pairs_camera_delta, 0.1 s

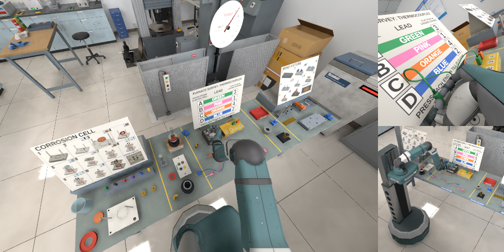R 143 15 911, -59 -43 68, 78 -52 34, 2, tips 18 34 107, 19 57 108, 6 45 63. Base. Head 65 55. Camera 848, 0 -57 -82

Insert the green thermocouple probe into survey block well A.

position x=+0 y=+1 z=+2 rotation rx=-0.1 ry=+0.0 rz=+0.0 grip=-2 thumb thumb_x=+1 thumb_y=+13 thumb_z=-7 index index_x=+3 index_y=-13 index_z=-8 middle middle_x=+0 middle_y=+0 middle_z=+0 | base forward=+0 left=+0 turn_left=+0.0
